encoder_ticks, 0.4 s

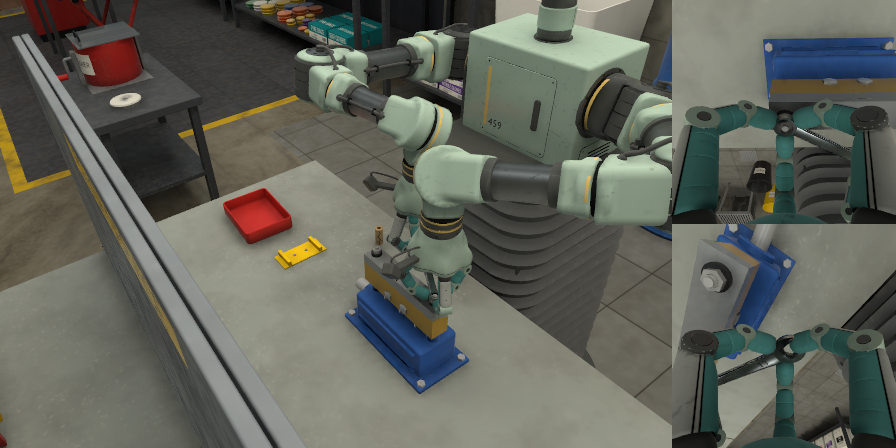R joints 98 5 -91 104 -117 107 64, 396 62 157, 0 0 -100, -100 -2 0, 18, tips 0 -17 131, 14 7 131, -16 11 131. L joints 110 39 -109 110 -106 95 -22, 466 187 158, 0 0 -100, 49 -87 0, 16, tips 0 18 132, 14 -8 132, -13 -7 131. Torso joints 325. Base. Camera 893 621 777, -40 -69 -60, -83 55 -7
3162,2104,1018,3228,720,3267,2772,18,0,-17,131,14,7,131,-16,11,131,3298,2497,807,3298,840,3126,1794,16,0,18,132,14,-8,132,-13,-7,131,325,0,0,2048

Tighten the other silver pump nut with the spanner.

3130,2014,1063,3241,670,3325,3148,3,0,-13,129,8,11,129,-8,0,124,3312,2493,786,3296,856,3107,1501,2,0,9,127,9,0,127,-9,-4,129,325,0,0,2048
